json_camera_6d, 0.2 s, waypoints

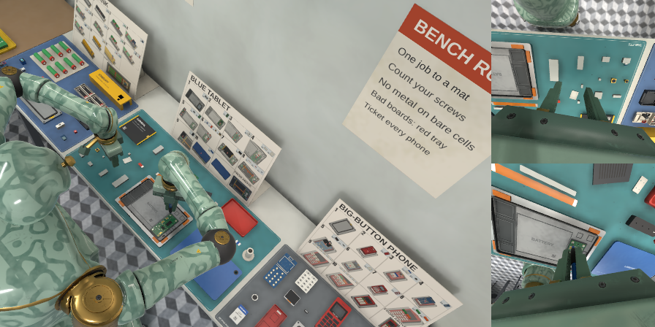R -246 142 1315, -18 66 73, 98 21 5, 11. L -456 -19 1360, -15 53 84, -59 -73 35, 43. Base. Camera 1282, 15 -53 -84
{"right": {"position": [-0.246, 0.142, 1.315], "rotation": [0.120, -0.720, 0.683, 0.976, 0.210, 0.050], "gripper": 0.011}, "left": {"position": [-0.456, -0.019, 1.360], "rotation": [-0.796, 0.435, -0.421, -0.586, -0.729, 0.354], "gripper": 0.043}, "base": [0.000, 0.000, 0.000]}

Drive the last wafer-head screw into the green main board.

{"right": {"position": [-0.246, 0.144, 1.317], "rotation": [0.126, -0.721, 0.681, 0.976, 0.211, 0.043], "gripper": 0.000}, "left": {"position": [-0.456, -0.019, 1.360], "rotation": [-0.795, 0.435, -0.422, -0.586, -0.729, 0.353], "gripper": 0.043}, "base": [0.000, 0.000, 0.000]}
